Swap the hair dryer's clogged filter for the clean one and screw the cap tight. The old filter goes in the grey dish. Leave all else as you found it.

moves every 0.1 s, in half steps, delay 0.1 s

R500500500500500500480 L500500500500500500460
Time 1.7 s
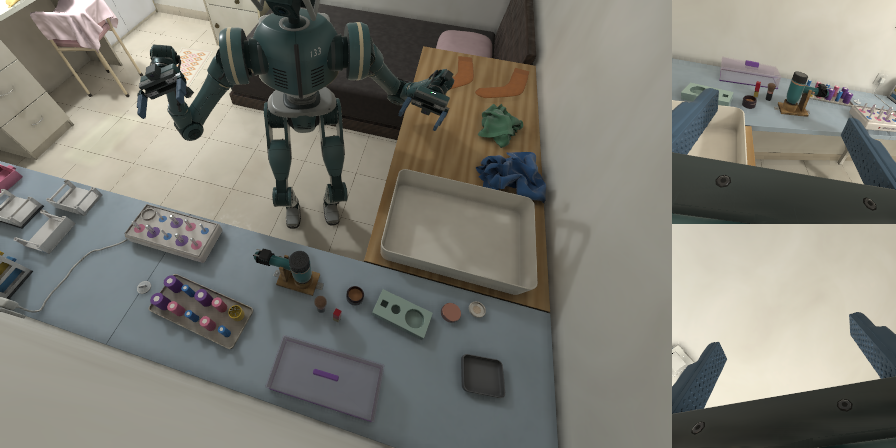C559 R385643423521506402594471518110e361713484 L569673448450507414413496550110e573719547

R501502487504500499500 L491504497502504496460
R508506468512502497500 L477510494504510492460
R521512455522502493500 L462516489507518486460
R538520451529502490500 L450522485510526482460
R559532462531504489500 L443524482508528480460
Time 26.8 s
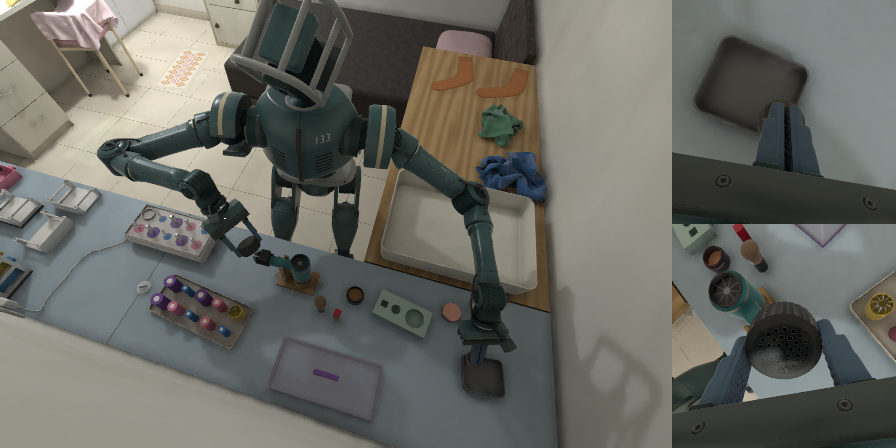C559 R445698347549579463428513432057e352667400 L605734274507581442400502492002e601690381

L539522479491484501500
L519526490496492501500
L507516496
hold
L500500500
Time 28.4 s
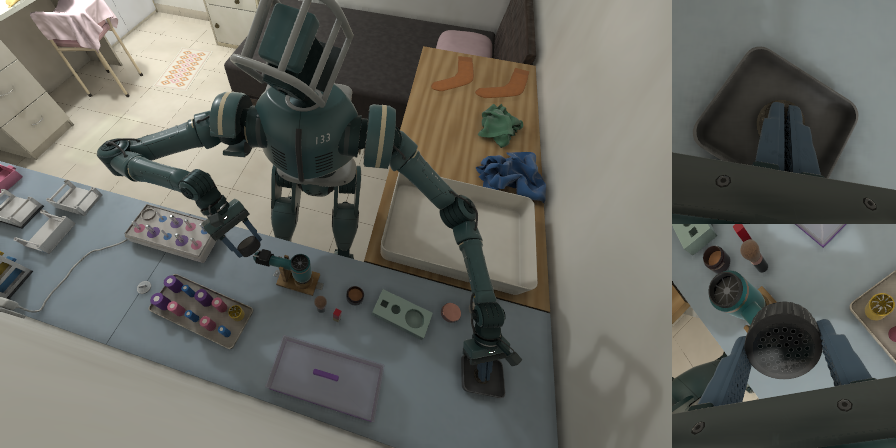C559 R445698347549579463428513432057e352667400 L610748268512578438402500481005e595697376

L500500500
hold
hold
hold
L498476501
L493450500
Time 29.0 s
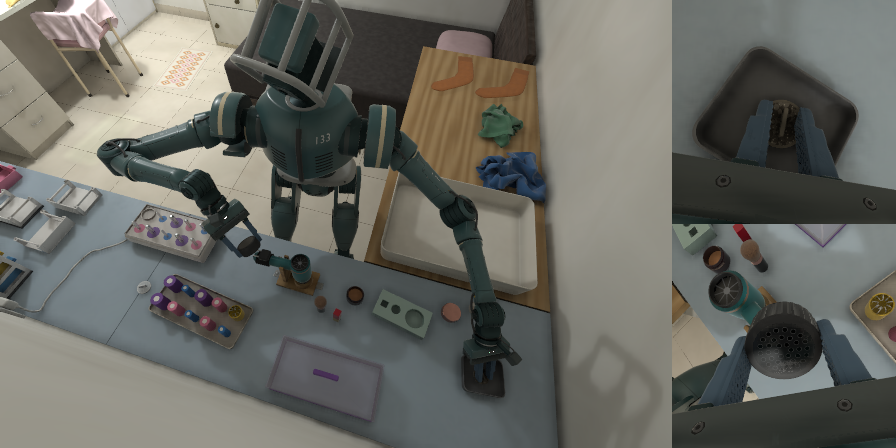C559 R445698347549579463428513432057e352667400 L610748268512578438402500481021e596696376

L471438500502504499500
L441440501504508499500
L417456502506512498500
L401470503506516498500
L392478504506516498500e484512487
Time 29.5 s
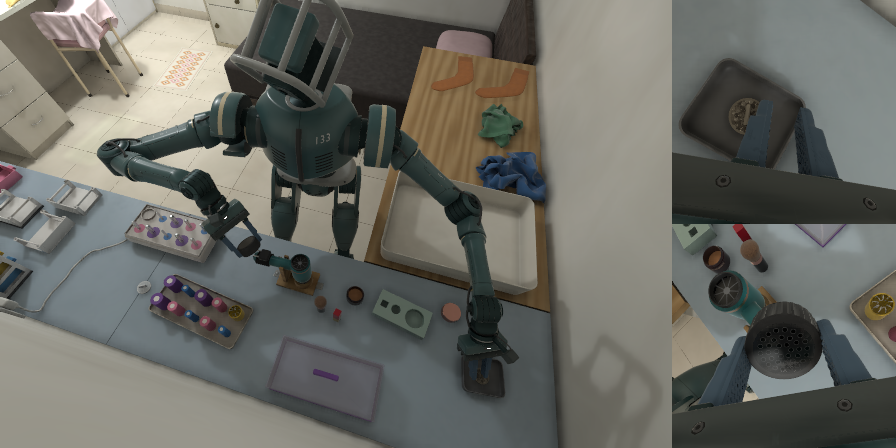C559 R445698347549579463428513432057e352667400 L595733268508579440401501488021e597693376

L395480504506516498500
L394480503504516499500
L394478503504516499500
L391478502504516499500
L394480503504516499500
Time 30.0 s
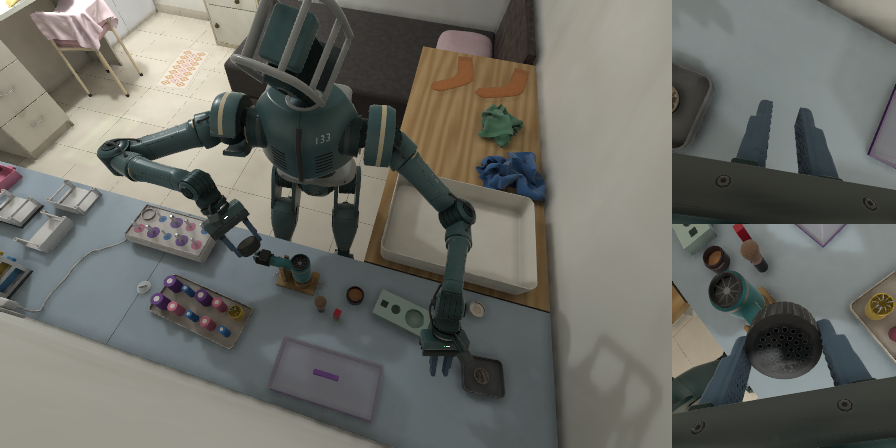C559 R445698347549579463428513432057e352667400 L566727269500582443400503503021e590696369

L394480503504516499500
L396478501504516499500
L396478501506516501500
L392478504504516502500
L392478504503516501500
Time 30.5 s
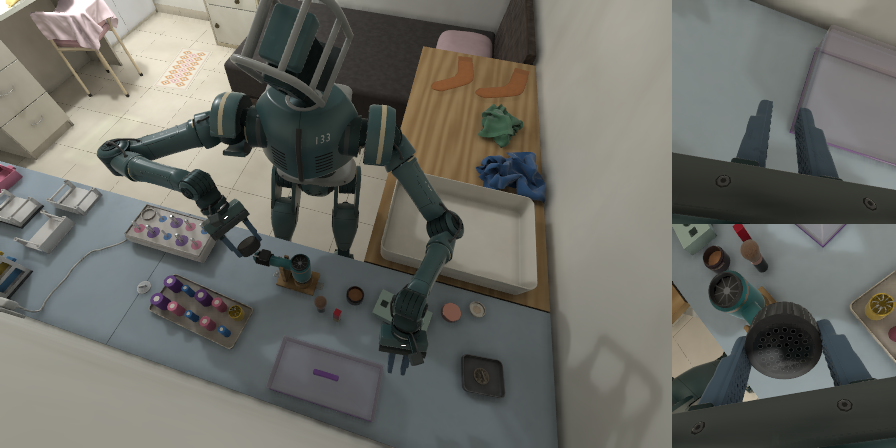C559 R445698347549579463428513432057e352667400 L536721270492584447402503518021e578696359

L394478503502516499500
L397478503503516501500
L397478503503516501500
L394478503503516501500
L397480503503516501500
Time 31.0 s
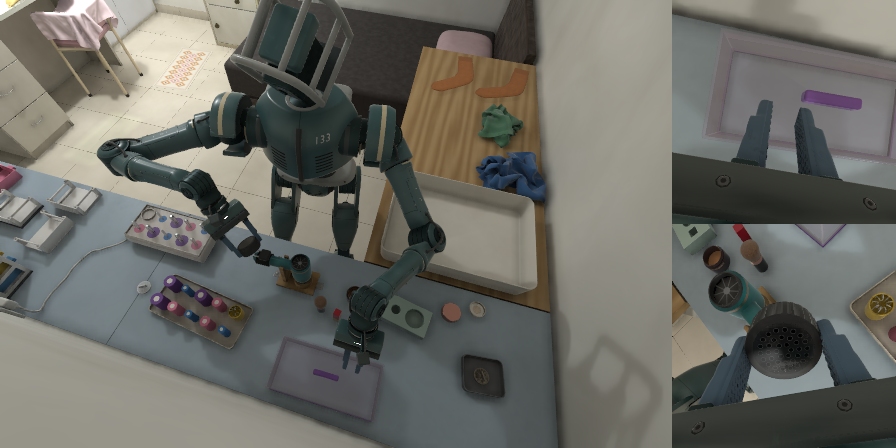C559 R445698347549579463428513432057e352667400 L507715271485586451406502533021e562694349

L408480503503516501500
L423482503500512500500
L442488502500508500500
L461492502501506502500
L481494500
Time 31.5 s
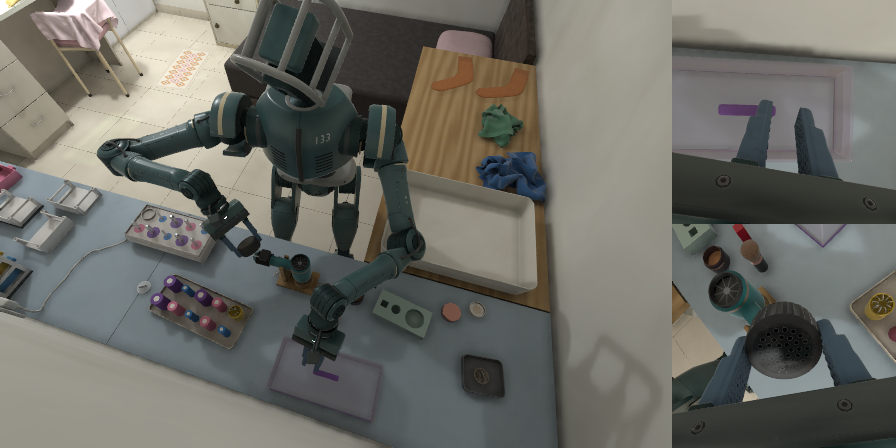C559 R445698347549579463428513432057e352667400 L486711272479587454410502544021e549690344

L494498499500502500500
hold
hold
hold
B500499494
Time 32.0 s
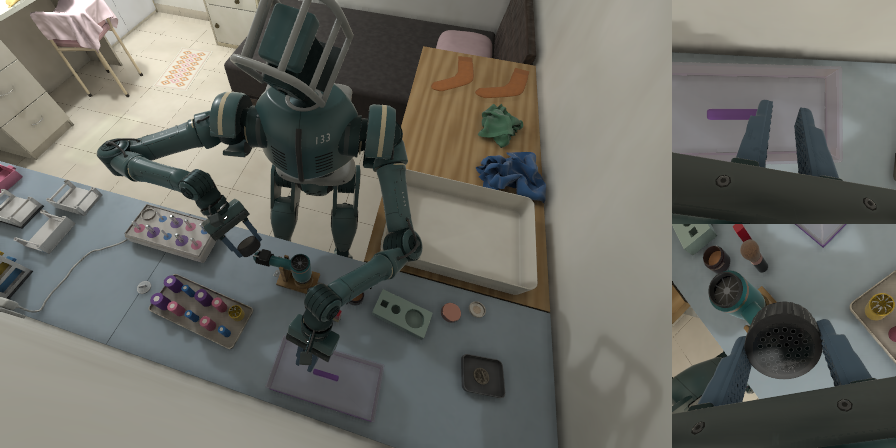C559 R445698347549579463428513432057e352667400 L484710272478587455411501545021e548690343

B500497483
L498500501 B500495470
B500494458
B500492448
B500491441
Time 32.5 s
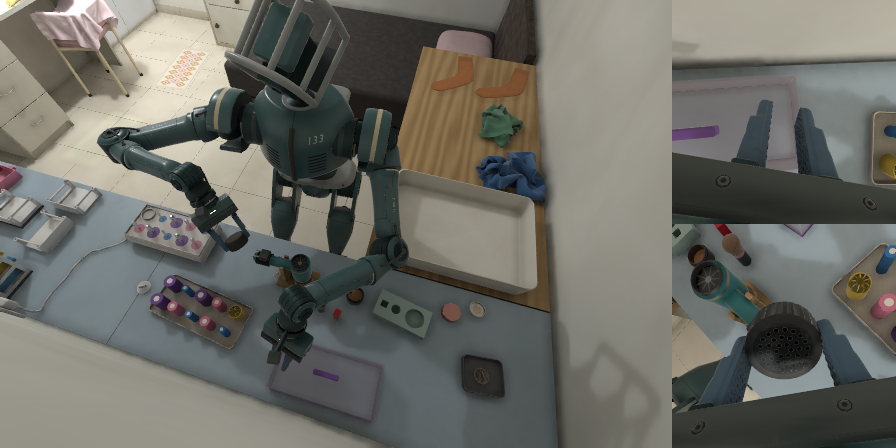C559 R431698352544579457420513442057e346667418 L461710273473587458417501556021e534690336

R498500501 B500490434
B500489428
B500488425
B500488426
B499489426
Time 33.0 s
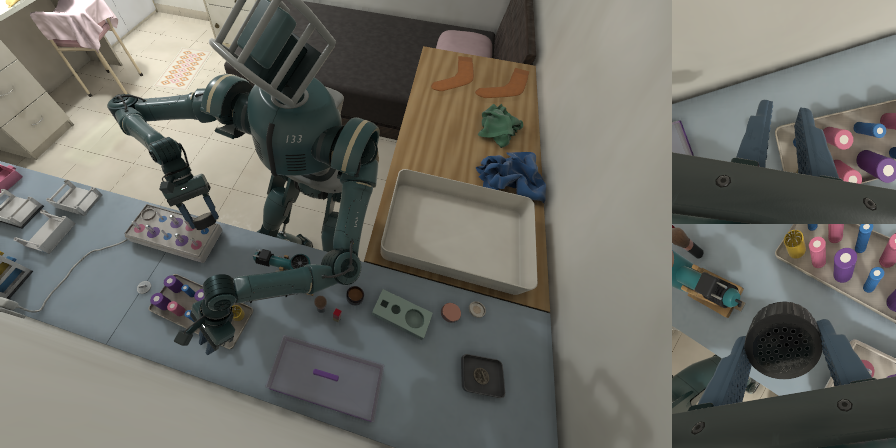C559 R405698371531579447407513466057e340667457 L412710286463587467435501576021e499690327

B499490429
B500490434
B500491442
B500493452
B500494461
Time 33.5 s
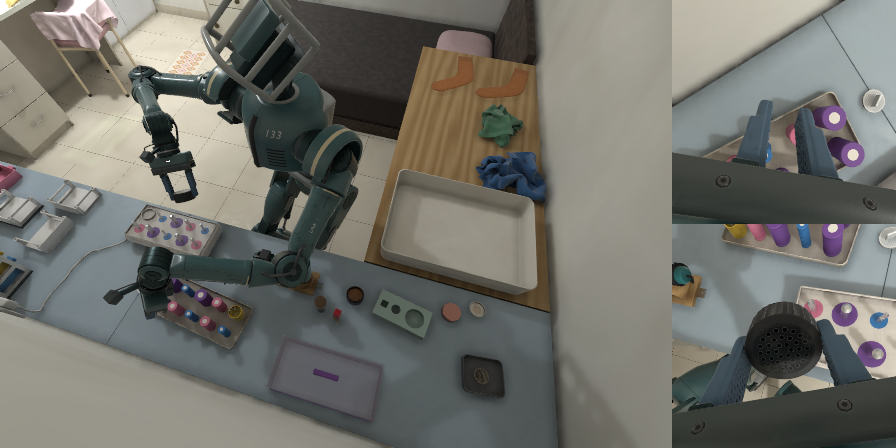C559 R387698392517579441402513488057e345667491 L374710308456587477455501589021e468690327

B500496473
B500498486
hold
hold
hold
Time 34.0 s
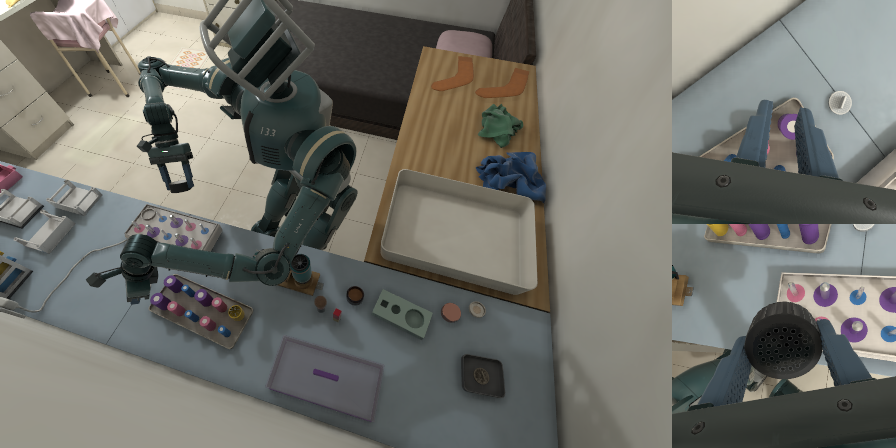C559 R384698397514579440401513494057e347667498 L367710314455587479460501592021e462690328

hold
L488516515500502500500
L475536528502506499500
L464556543501510497500
L456568550501512497500
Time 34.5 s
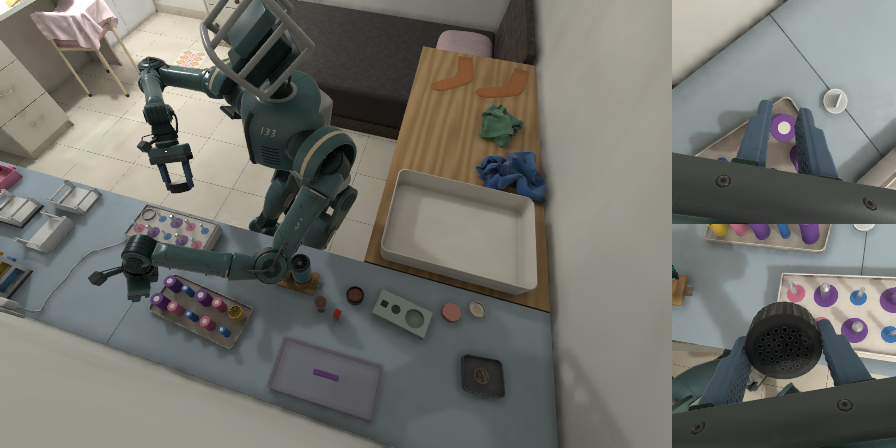C559 R384698397514579440401513494057e347667498 L362718319455587481464501593021e459692331

L454574557502512499500
L454574557502512499500
L458568549502510499500
L465556542502508499500
L475542531502506499500
